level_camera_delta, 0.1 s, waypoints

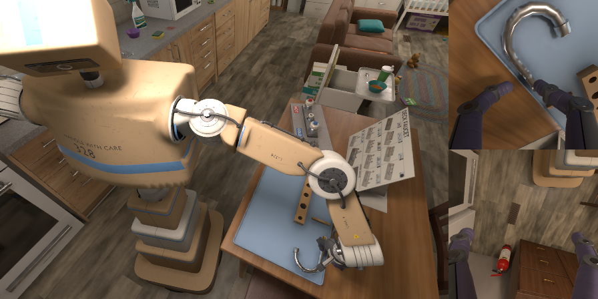R -699 499 242, 0 100 0, 98 0 -19, 126, tips 0 -74 146, 0 74 147. L 348 834 218, 8 97 22, -54 -14 83, 27, tips 0 22 146, 0 -21 146. Base. Camera 1663, -2 76 65, 100 2 0

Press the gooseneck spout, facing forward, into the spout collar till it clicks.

R500500500500500500500t500500500i500500500 L495505495499482495499i500500501 B500500500
